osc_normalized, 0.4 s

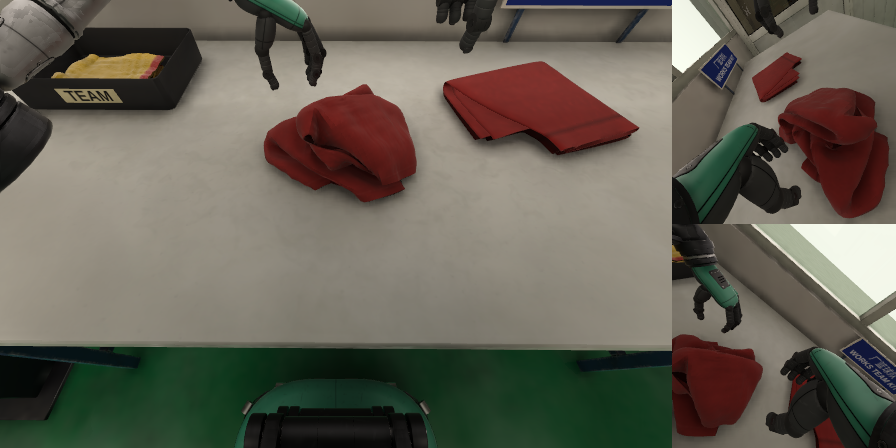R 560 -141 1019, -1 5 -100, 100 8 -1, 57, tips 15 11 125, 21 83 125, 4 83 125, -13 83 122, -28 86 109. L 663 75 899, -11 -2 -99, -26 97 1, 51, tips 15 -14 124, 21 -80 125, 4 -80 125, -12 -81 122, -28 -83 109. Base. Head 0 41. Camera 201 0 1149, 54 0 -84, 0 -100 0

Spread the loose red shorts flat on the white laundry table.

[0.000, 0.000, 0.000, 0.000, 0.000, 0.000, -0.19, 0.000, 0.000, 0.000, 0.000, 0.000, 0.000, 0.000, 0.000, 0.000, 0.000, 0.000, 0.000, 0.000, 0.000, 0.000, 0.025, -0.033, -0.087, -0.015, -0.012, -0.042, 0.11, 0.004, -0.048, -0.004, 0.000, 0.031, -0.001, 0.000, 0.014, 0.003, 0.000, 0.012, 0.000, 0.000, 0.013, 0.000, 0.000, 0.000, 0.000, 0.000, 0.000]
